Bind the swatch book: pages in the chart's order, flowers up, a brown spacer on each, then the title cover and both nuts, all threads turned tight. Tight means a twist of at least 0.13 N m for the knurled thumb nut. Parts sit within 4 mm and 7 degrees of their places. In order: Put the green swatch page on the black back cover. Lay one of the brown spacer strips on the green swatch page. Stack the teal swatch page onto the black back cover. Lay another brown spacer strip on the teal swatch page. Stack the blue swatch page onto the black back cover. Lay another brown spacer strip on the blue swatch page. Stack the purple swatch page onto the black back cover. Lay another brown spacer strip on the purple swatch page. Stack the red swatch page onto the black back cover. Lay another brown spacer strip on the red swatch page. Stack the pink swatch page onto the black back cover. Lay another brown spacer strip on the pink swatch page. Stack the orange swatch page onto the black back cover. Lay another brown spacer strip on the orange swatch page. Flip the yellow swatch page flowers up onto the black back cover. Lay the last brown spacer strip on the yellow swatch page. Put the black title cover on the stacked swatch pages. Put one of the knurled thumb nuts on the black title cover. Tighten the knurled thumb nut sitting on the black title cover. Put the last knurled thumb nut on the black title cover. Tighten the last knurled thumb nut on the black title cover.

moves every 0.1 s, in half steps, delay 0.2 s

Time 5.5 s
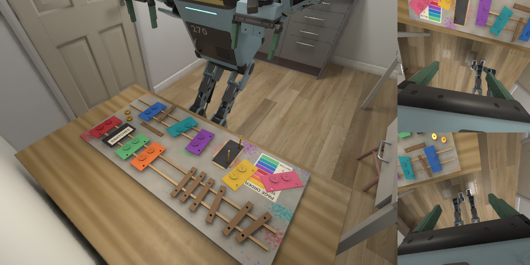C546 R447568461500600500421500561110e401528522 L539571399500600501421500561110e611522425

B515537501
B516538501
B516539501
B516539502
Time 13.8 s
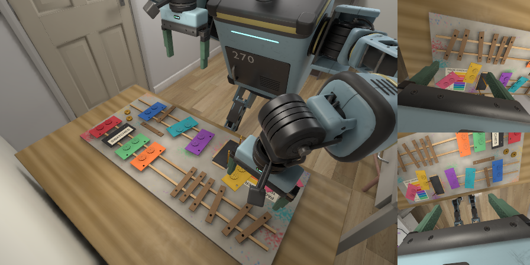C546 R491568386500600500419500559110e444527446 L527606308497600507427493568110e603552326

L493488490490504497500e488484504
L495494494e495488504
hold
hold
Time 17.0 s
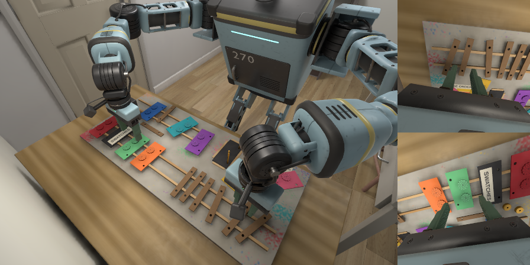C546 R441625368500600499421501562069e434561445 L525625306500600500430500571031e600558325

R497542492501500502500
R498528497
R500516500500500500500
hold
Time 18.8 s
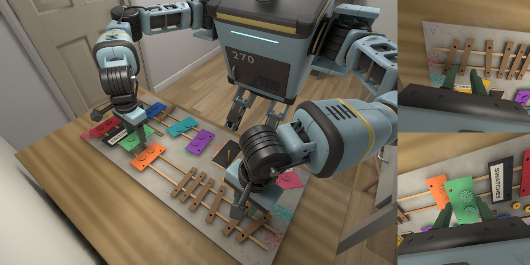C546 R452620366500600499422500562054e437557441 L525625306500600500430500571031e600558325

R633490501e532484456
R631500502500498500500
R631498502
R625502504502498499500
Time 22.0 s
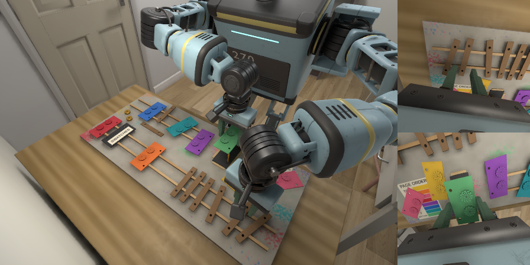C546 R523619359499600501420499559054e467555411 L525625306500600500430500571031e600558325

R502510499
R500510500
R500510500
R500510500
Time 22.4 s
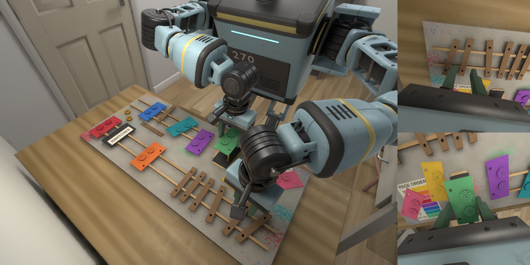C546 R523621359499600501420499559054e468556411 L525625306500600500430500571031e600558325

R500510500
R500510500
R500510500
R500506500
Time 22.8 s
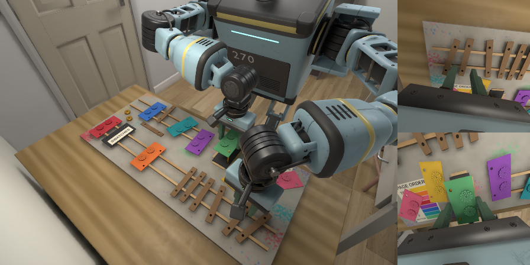C546 R523623359499600501420499559054e468557411 L525625306500600500430500571031e600558325

R500502500
hold
hold
R500510500
R500524500
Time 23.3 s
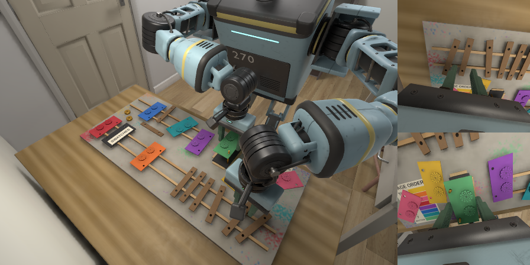C546 R523625359499600501420499559054e468558411 L525625306500600500430500571031e600558325

R500540500
R500548500
R498542501
R498528501
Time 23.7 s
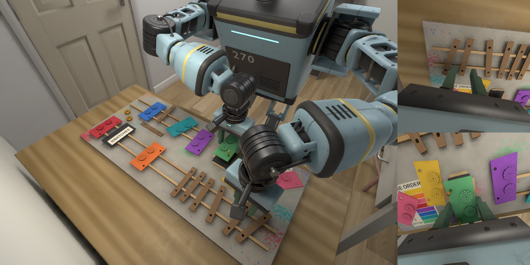C546 R523631359500600501420499559054e468562410 L525625306500600500430500571031e600558325

R500516500
R500508500500500500510
R500502500500500500508
R500502500
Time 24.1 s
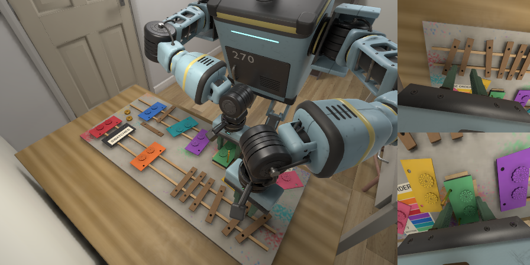C546 R523636359500600501420499559054e468564410 L525625306500600500430500571031e600558325

hold
hold
hold
R500484500 L502486496500504500500
R500464500 L507472490500512500500
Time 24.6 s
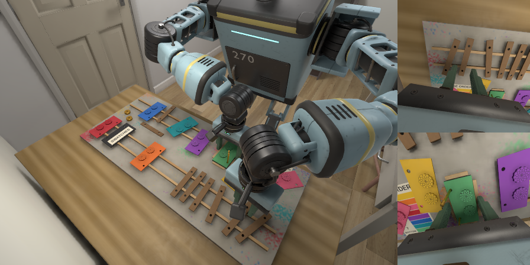C546 R523637359500600500420499559062e468565410 L525625306500600500430500571031e600558325

R500434500 L517472472500532503500
R500416500500502500500 L528482454501554504500
R497428502500512500500 L536494438501570504500
R492452506500522500500 L539500431500578507500
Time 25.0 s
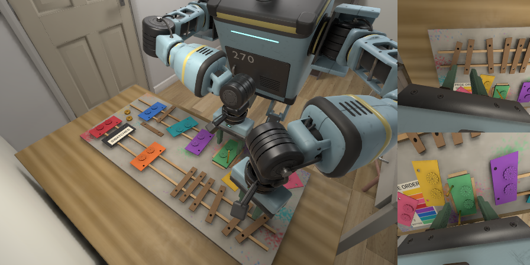C546 R523626359500600500420499560062e468561411 L528620302499600500443499582031e602557325

R486470511500532500507 L540500430500580507500e517506500
R478484514500548500500e482480513 L541500432498580507500
R474496519500562500500e478482517 L540498433496580508500e504506499
R470498523500572500500e473484520 L538508434498578507500e493518500
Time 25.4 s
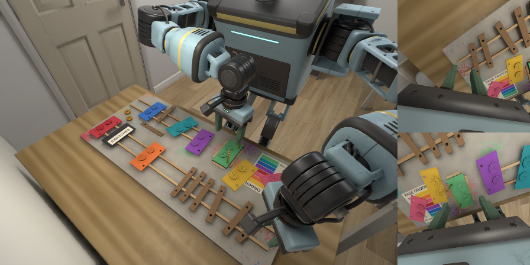C546 R520617361500600500437500578069e464553414 L537620285494600503504497600031e606559325

R464500525500582500500 L537522435496576508500e483526498
R459502528500592500500 L534536442496570508500e480526500
R457500532500600500500 L527536455495552506500
R455500533500608500500 L517532472497534502500
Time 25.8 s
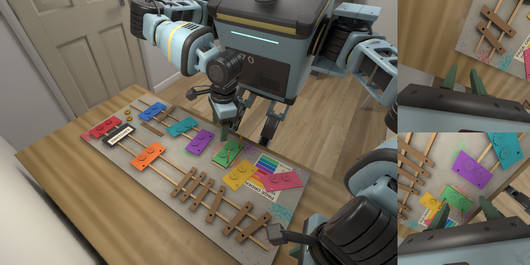C546 R513616366500600500493500600069e457549419 L545624272491599507557500583031e603564325

R454500535500610500500 L508520487498516501500
R454500535500610500500e469478538
R454500535500610500500e468474544
R452498533500610500500
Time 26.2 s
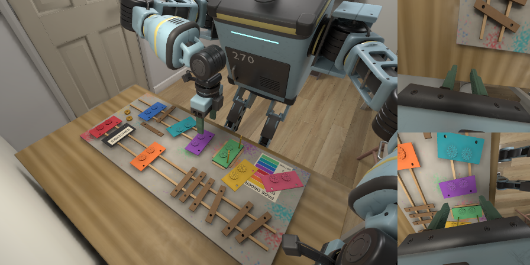C546 R503616374500600500568500574069e449546428 L548628268490599507569502573031e601567325

R454500535500610500500
R454500535501610502500
R454500535500610500500e476480545
R454504532500608500500e478482544
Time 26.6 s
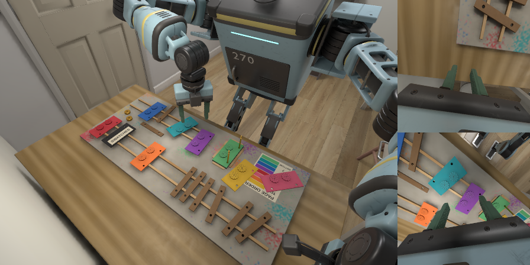C546 R494616380500600500599500510069e444543435 L548628268490599507568502573031e601567325

R457512529500600500500e480488540
R465524526500586500500
R474532519500562500500
R486532511501536502500
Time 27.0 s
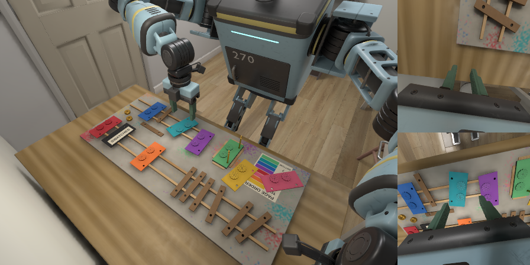C546 R483619388501600499574499432069e438540446 L548628268490599507568502573031e601567325

R494520505501516502500
hold
hold
L494486509500490497500
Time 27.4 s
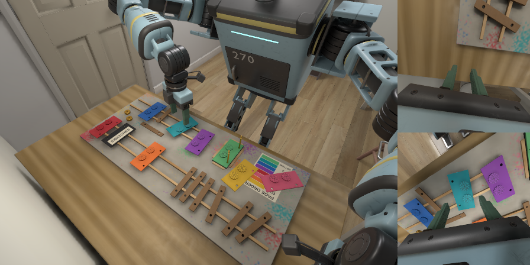C546 R481623389500600500561500421069e437542447 L548628268490599507568502573031e601567325

L486472521500476497500
L474470539502454496500
L469476556504436492500
L463486565504428492500
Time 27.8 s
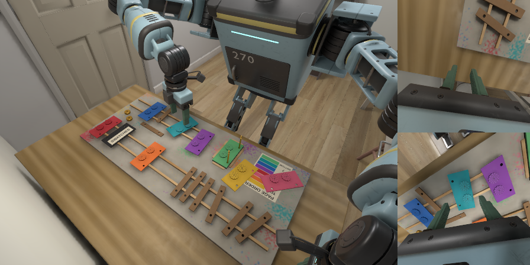C546 R481623389500600500561500421069e437542447 L545624272491599505553500584031e604564325

L459494565502424493500e507482500
L459500568502420493500e497484500
L459500568502420493500e491484502
L459500568502418493500e484486502
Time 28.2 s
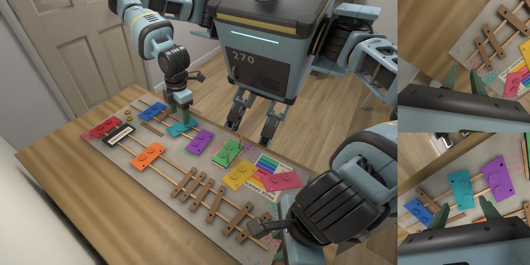C546 R481623389500600500561500421069e437542447 L537622285495600503508498600031e606561325

L459502568501420494500e476490501
L460506567501422494500e474494502
L470510550499438496500e477496502
L481518532500460497500e484502502
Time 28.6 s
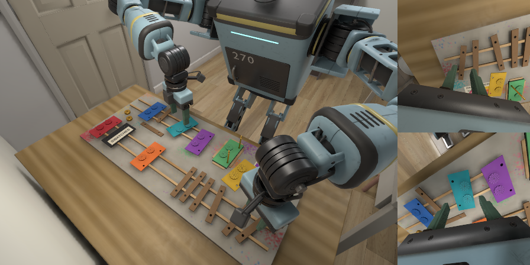C546 R481623389500600500561500421069e437542447 L529623300499600500450499587031e603558325

L491516514500480500500
hold
L500502500
hold
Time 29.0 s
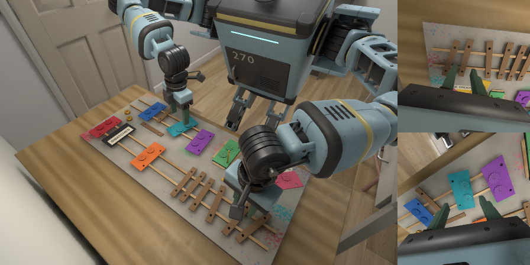C546 R481623389500600500561500421069e437542447 L525625306500600499429501571031e600558325

hold
L494510495502502499500
L486522491500504497500
L487540492
L494552495
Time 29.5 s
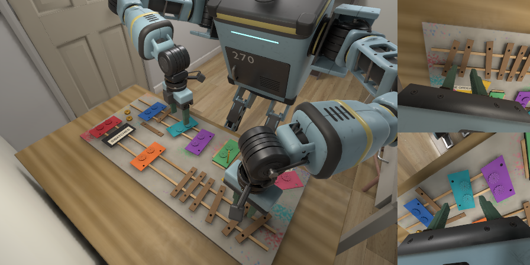C546 R481623389500600500561500421069e437542447 L524627305501600500430501571031e597560326

L498546497
L499530498
L500516500
L500508500
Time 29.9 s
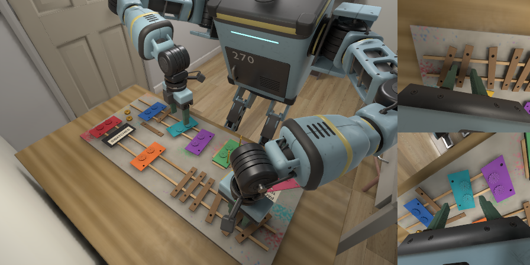C546 R481623389500600500561500421069e437542447 L522636304501600500431501572031e595565326

hold
hold
L500500500500500500480
hold
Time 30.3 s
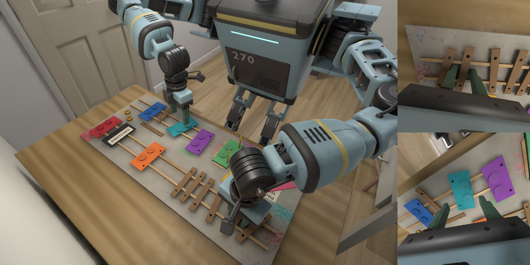C546 R481623389500600500561500421069e437542447 L522638304501600500431501572031e595565326

hold
hold
hold
hold
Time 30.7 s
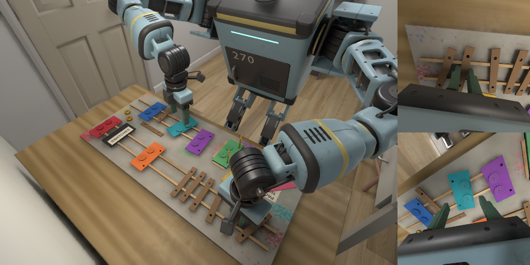C546 R481623389500600500561500421069e437542447 L522638304501600500431501572016e595565326

L501484504
L502462516e509476498
L502432543500496500500e519458498
L503412575500494500500e526444501
L505418604500490500500
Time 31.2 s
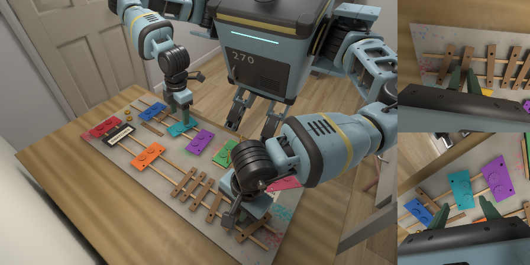C546 R481623389500600500561500421069e437542447 L523630309501600499430501571016e597560325

L509438623502488499500
L510470630502488499500
L508490628500488500500e495480504
Re503496498 L507504620503490500500e484484505
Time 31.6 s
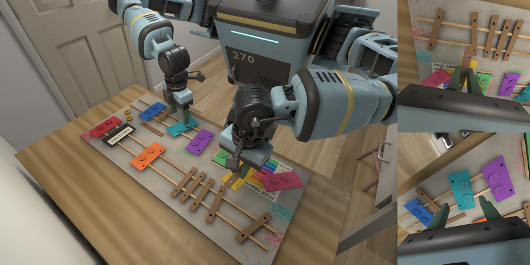C546 R481623389500600500561500421069e437542447 L524616333501600498425502566016e601552326

L507508602503490500500
L504520569
L500524537500496500500
L501522514
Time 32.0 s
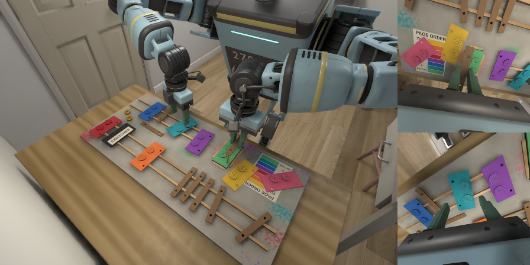C546 R481623389500600500561500421069e437541447 L526618354500600499420501560016e597550327

hold
hold
hold
hold
L500500500
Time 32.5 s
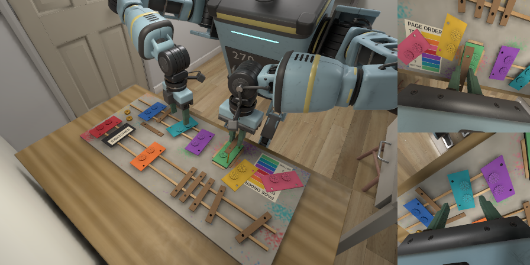C546 R481623389500600500561500421069e437541447 L526621356501600499420501560016e596551327

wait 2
L500502500500502500500
L499504498500504500500
L499506498502504499500
L500506500
L500508500
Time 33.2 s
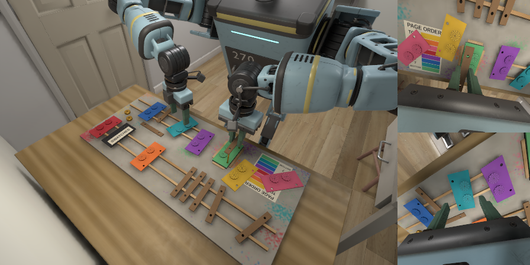C546 R481623389500600500561500421069e437541447 L526621356501600499421501561016e596551327

L500508500
L500510500
L500510500
L500510500
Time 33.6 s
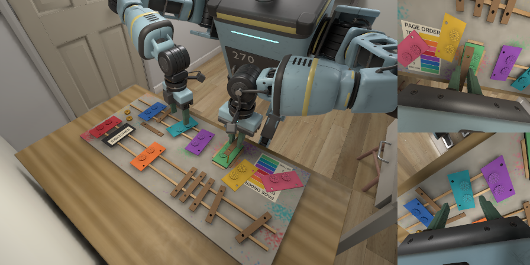C546 R481623389500600500561500421069e437541447 L526623356501600500421501562016e596553327

L500508500
L500508500
L500510500
L500508500
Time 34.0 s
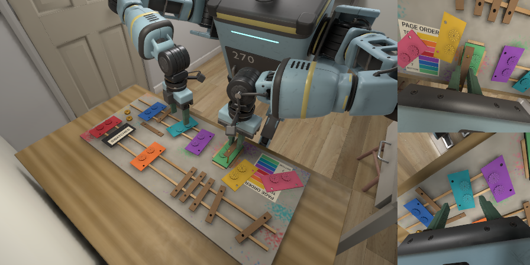C546 R481623389500600500561500421069e437541447 L526625356501600499421501562016e596554326

hold
hold
R501510504 L500520500
R503524508 L499538498
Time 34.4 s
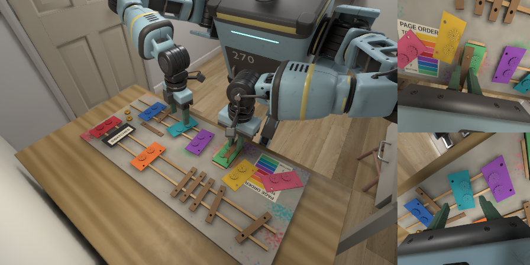C546 R481623389500600500561500421069e437541447 L526626356501600500421501562016e595554326

R502542506 L499546498
R501552502 L500542497e493512500
R500546500 L502526499e497506500
R500530500 L500510500
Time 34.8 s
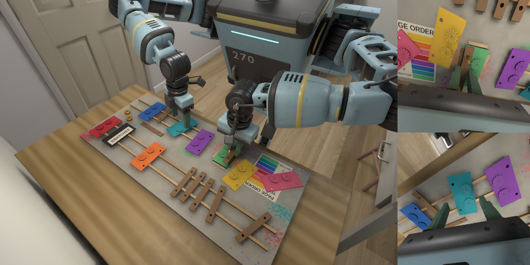C546 R482631390500600500561500421069e437545445 L526635356501600500421501561016e594559326

R500516500
R499506498
hold
hold
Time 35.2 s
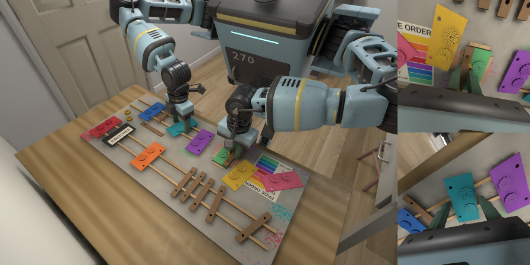C546 R482636390500600500561500421069e437548444 L526636356501600500421501562016e594559326

R500502500501500502480 L500500500500500500510
L500500500500500500508
hold
hold
hold
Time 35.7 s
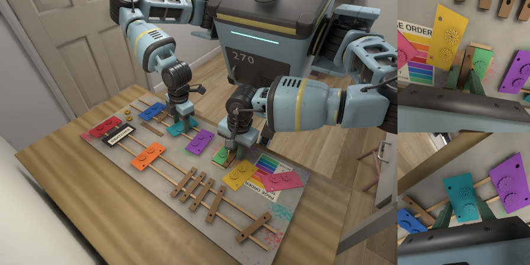C546 R482636390499600500561500421055e437548444 L526636356501600499421501561024e594559326

hold
R502486499500496500500 L498484501
R505466496500488500500 L498464501
R513436490500468500500 L500436500
R522416483502448499500 L502418496
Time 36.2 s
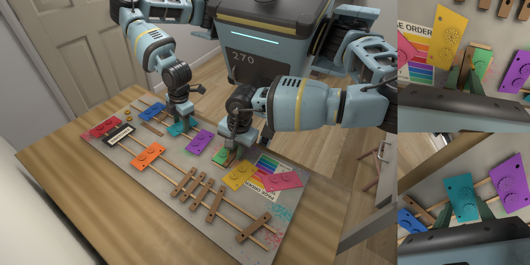C546 R482634390499600500563500422054e437546444 L526634356501600499421501562024e594557326

R535418474502424499500e519464486 L512424479
R542438469502406499500e524478472 L522444456
R546466465500396500500e524494465 L534470425
R546490465500392500500e523514458 L545490404500500500500
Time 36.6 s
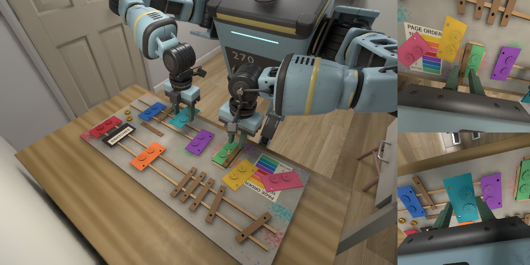C546 R486619387500600500587501450054e439541443 L527620354501600499421501562024e598551326

R546498465500392500500e525518456 L553500391
R545500467502394499500e526518458 L553500388
R545500467502394499500e529516458 L550502393
R546500465499392498500 L545504404498500501500
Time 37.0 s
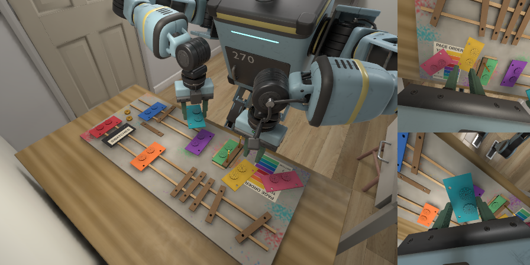C546 R498615379499600500593500537054e447543432 L537616331501600500421501561024e616552326

R545502467499392498500 L535516429
R545502467500394500500 L521522457
R545500467500394500500 L508516481
R545500467500392500500e538514464
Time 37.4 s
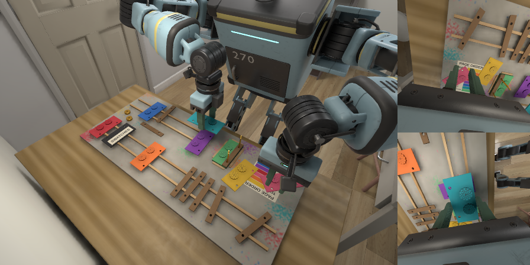C546 R506615372500600500547500588054e452546425 L545617314500600500421501562024e622554326

R545500467500392500500e541512465 L500500500e501492502
R546500468500396500500e542516466
R541504472499408498500e536520471
R532508476499424498500e529516478
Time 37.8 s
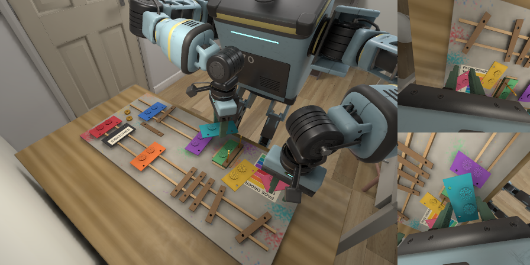C546 R518615364499600500460500592054e462551415 L547619312500600499421501561024e622554326

R519518486500448500500
R511524492500472500500
R503522498
R500506500500498500500
